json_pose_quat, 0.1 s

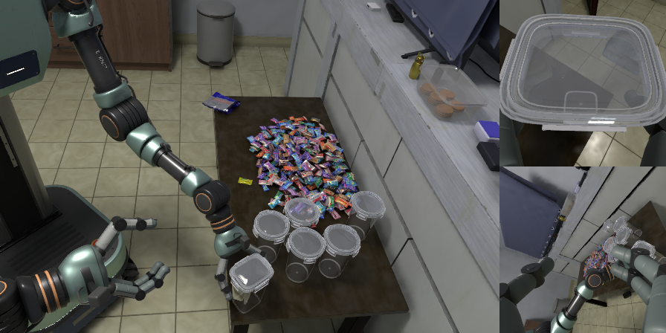R 613 2 817, 26 96 -12, 46 -23 -86, 66, tips 0 -42 142, 12 41 143, -12 41 143. L 672 221 488, 69 -17 -71, -23 -97 0, 100, tips 0 59 145, 12 -58 147, -12 -58 147. Camera 935 -230 1383, -40 60 -69, 78 62 9
{"right": {"position": [0.613, 0.002, 0.817], "rotation": [0.611, -0.743, -0.099, -0.255], "gripper": 0.066, "thumb": [0.000, -0.042, 0.142], "index": [0.012, 0.041, 0.143], "middle": [-0.012, 0.041, 0.143]}, "left": {"position": [0.672, 0.221, 0.488], "rotation": [0.046, 0.918, -0.108, 0.379], "gripper": 0.100, "thumb": [0.000, 0.059, 0.145], "index": [0.012, -0.058, 0.147], "middle": [-0.012, -0.058, 0.147]}}

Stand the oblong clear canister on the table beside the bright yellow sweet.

{"right": {"index": [0.012, 0.041, 0.142], "middle": [-0.012, 0.041, 0.142]}, "left": {"position": [0.672, 0.222, 0.487], "rotation": [0.045, 0.918, -0.105, 0.380], "gripper": 0.098, "thumb": [0.000, 0.056, 0.145], "index": [0.012, -0.056, 0.147], "middle": [-0.012, -0.056, 0.147]}}
